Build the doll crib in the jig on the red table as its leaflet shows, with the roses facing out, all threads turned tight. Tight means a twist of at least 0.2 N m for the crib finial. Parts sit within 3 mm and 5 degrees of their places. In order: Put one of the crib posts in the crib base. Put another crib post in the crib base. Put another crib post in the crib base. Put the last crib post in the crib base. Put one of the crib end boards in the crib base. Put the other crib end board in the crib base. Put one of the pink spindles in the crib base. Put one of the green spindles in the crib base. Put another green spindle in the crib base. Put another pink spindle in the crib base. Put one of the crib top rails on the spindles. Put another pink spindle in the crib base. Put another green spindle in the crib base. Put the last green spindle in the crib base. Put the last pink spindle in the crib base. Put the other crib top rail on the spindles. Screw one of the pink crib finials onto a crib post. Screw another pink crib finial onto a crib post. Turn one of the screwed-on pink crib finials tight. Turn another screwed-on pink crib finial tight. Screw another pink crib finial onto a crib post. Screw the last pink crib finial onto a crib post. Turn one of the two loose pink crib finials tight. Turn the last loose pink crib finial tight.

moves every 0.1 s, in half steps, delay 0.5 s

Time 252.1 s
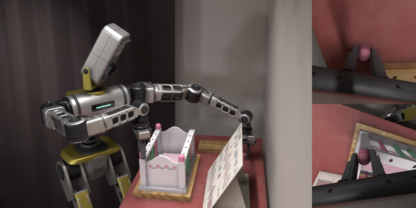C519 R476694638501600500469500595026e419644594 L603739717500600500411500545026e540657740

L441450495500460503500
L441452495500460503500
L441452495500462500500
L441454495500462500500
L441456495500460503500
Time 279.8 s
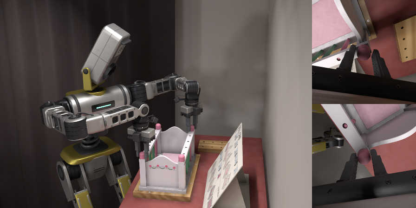C519 R476695638501600500589499454035e419642594 L534696710499600500558501582036e516654779

R500500500499386498500 L500500500500386500500
R500500500499388498500 L500500500500386500500e500500500
R500500500499388498500 L500500500500386500500
R500500500500386500500 L500500500500386500500
R500500500498386501500 L500500500498388501500e498502501
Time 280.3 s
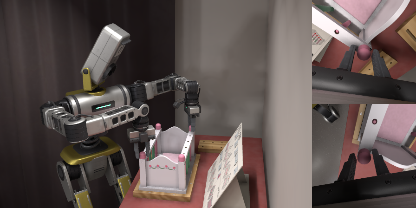C519 R476695638500600501587499550035e419644594 L535695710500600500459500591036e516654779

R500500500499386498500 L500500500498388501500
R500500500499388498500 L500500500500386500500
R500500500500388500500 L500500500500386500500e500500500
R500500500500386500500 L500500500500388500500
R500500500500386500500 L500500500498388501500
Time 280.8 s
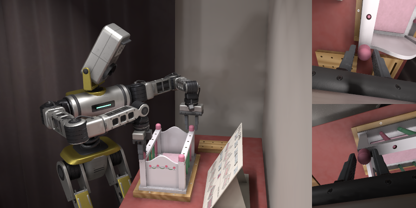C519 R476695638500600500500500600035e419645594 L534695710500600500400500510036e516653779

R500500500500386500500 L499500498498386501500e498500501
R500500500499388498500 L500500500500386500500
R500500500499388498500 L500500500500386500500
R500500500500386500500 L500500500498388501500e500502497
R500500500498386501500 L500500500498388501500
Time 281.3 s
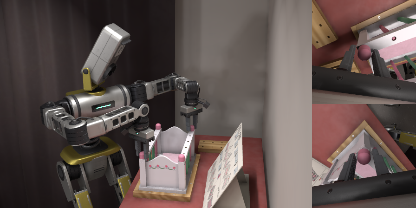C519 R476695638501600500414500550035e419647594 L534695710500600500441500419036e516653779

R500500500497386500500 L500500500500400500464
R500500500499388498500 L500500500500474500500
R500500500500388500500 L500500500500554500500e500504500
R500500500500386500500 L500500500500592500500
R500500500500400500464 L500500500500600500500
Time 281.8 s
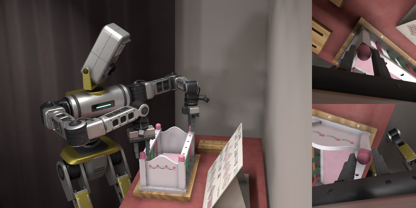C519 R476695638500600500413501451035e419647594 L534695710500600500541500409036e515653779

R500500500500476500500 L500500500500602500500
R500500500500556500500 L500500500500602500500e498506501
R500500500500596500500 L500500500500600500500
R500500500500604500500 L500500500500600500500
R500500500501604502500 L500500500500600500500
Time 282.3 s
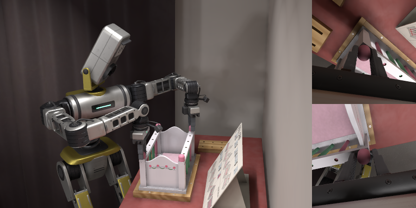C519 R476695638501600501495501400028e419648594 L535695710500600500506500400026e516652779

R500500500501604502500 L500500500500600500500e502504499
R499500498501604502500 L501500502500602500500
R499500498500604500500 L501500502499602498500
R499500498500604500500 L501500502500602497500e497504503
R499500498500604500500 L501500502502594499500
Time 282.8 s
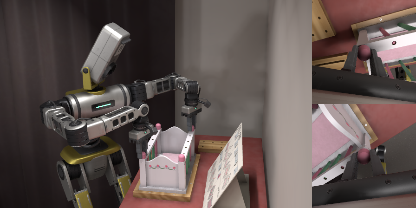C519 R476695638501600500429501430026e419647594 L534696710499600500424499435026e516652779

R499500498500604500500 L500500500500560500500
R499500498501604502500 L500500500500524500500
R499500498501604502500 L501500502
R499500498500604500500
R499500498500606500500
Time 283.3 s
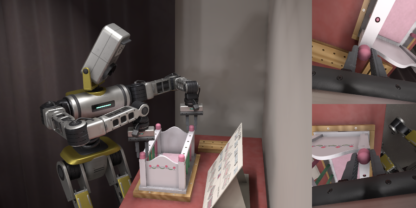C519 R476695638501600500402501518026e419647594 L534696710499600500402500520026e516653779

R500500500500598500500
R501500502500562500500
R500500500500524500500
hold
hold
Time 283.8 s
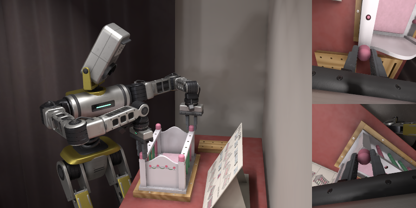C519 R476695638501600500458500591026e419646593 L534696710499600499405499530026e515653779

R500500500500542500500 L501500502502540499500
R500500500500574500500 L501500502502572499500
R503500500500558500500 L502500499500556500500
L500500497500522500500
hold
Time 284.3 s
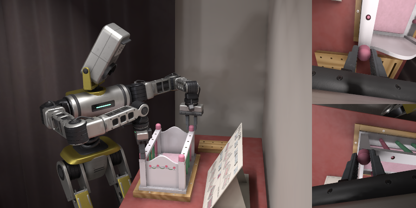C519 R476695638501600500483500599025e419646593 L534696710499600499405499530026e516653779

R500500500 L500500500
L500500500499508498500
L500500500499540498500e499508498
L500500500500568500500
L500500500500552500500
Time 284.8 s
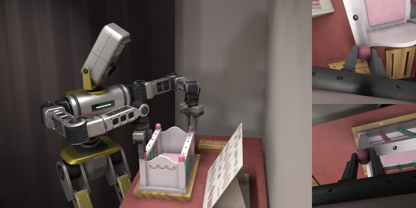C519 R476695638501600500519500598026e419645594 L534696710500600500421499561026e516653779

L500500500500522500500
hold
L500500500
R500500500500504500500 L500500500500504500500
R500500500500520500500 L500500500500520500500
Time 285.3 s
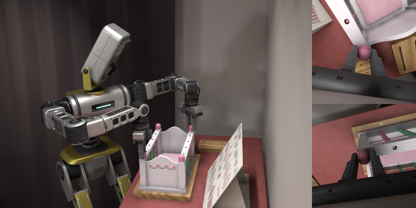C519 R476695638501600500519500598026e419645594 L534696710500600500445500583027e516653779

R500500500500538500500 L500500500500538500500
R500500500500546500500 L500500500500548500500
R500500500500548500500 L500500500500548500500
R500500500501548502500 L500500500500548500500e500506500
R500500500503550500500e496490498 L500500500500548500500
R500500500500550500500 L500500500500548500500
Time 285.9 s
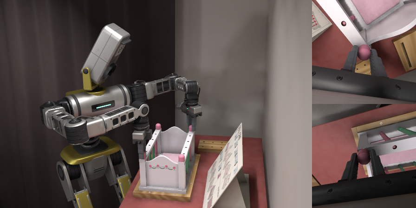C519 R476695638501600500528500596026e419645594 L534696710500600500454500589027e516653779

R499500498500548500500 L500500500500548500500
R500500500500548500500 L500500500500548500500
R499500498500548500500 L498500501500550500500
R499500498500548500500 L498500501500548500500
R500500500500546500500 L500500500500544500500
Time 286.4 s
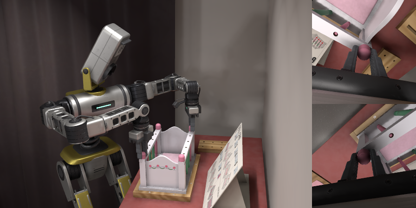C519 R476695638501600501566499575027e419643594 L535696710500600500496500600027e516654779

R500500497500530500500 L503500500500530500500
L500500500
hold
hold
R499500498500514500500
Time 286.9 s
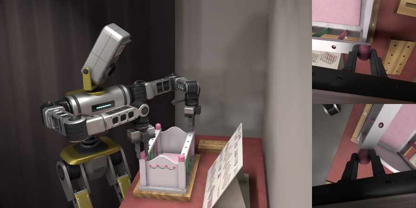C519 R476695638501600500591499541027e419643594 L534696710499600500538500593026e516653779

R499500498500530500500
R498500501500536500500
R498500501500532500500
R498500501500520500500
hold
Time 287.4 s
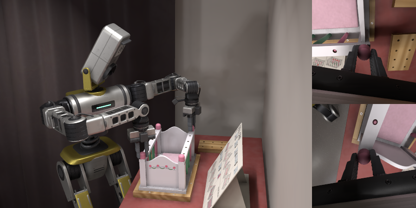C519 R476695638501600500595499532026e419643594 L535696710499600500546501589026e516653779

hold
R499500498500520500500
R499500498501534502500
R499500498501526502500
hold
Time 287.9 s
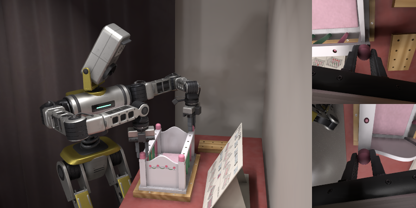C519 R476695638501600500600499509026e419642594 L535696710499600500546501589026e516653779

hold
R500500500500502500513 L500500500500500500513
hold
hold
hold
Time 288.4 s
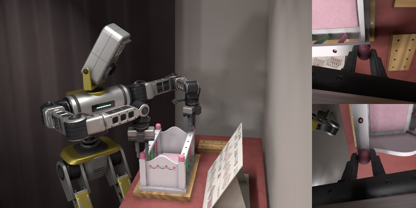C519 R476695638500600501600500493026e419642594 L535696710499600500546501589026e516653779

hold
hold
hold
hold
R500498500500500500521 L500498500500500500521
